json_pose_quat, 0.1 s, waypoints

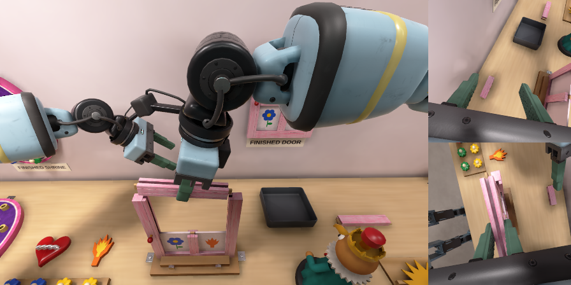R 398 49 1092, 0 29 -96, 100 1 0, 17. L 582 116 1007, 22 -65 -73, -97 -23 -9, 70. Base. Camera 187 -1 1355, 79 -1 -61, -1 -100 0
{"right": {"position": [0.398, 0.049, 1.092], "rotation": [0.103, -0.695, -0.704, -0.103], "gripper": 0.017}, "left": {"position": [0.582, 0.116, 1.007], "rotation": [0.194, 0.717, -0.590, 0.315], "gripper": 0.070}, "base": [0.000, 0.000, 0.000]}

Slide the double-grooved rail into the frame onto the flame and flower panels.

{"right": {"position": [0.408, 0.048, 1.077], "rotation": [0.103, -0.694, -0.705, -0.107], "gripper": 0.000}, "left": {"position": [0.582, 0.117, 1.007], "rotation": [0.198, 0.719, -0.588, 0.314]}}
